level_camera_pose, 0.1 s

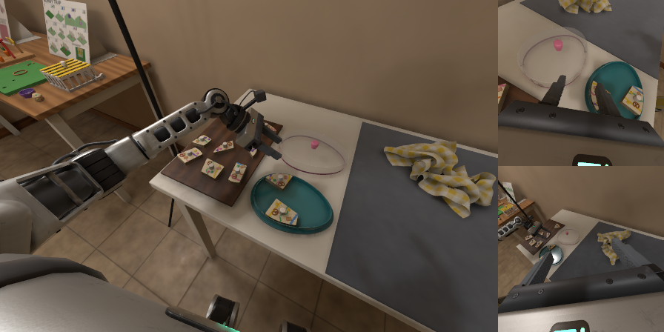R 471 90 78, -25 44 86, 96 0 27, 110. L 80 384 402, 79 60 -10, -13 0 -99, 56. Base. Head 17 49. Camera 475, 0 76 65, 100 0 0
R618523269475544586596500527110 L520596350579560490487500401056 B500500500 E500500

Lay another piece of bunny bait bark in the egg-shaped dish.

L519596364580560503504500400056
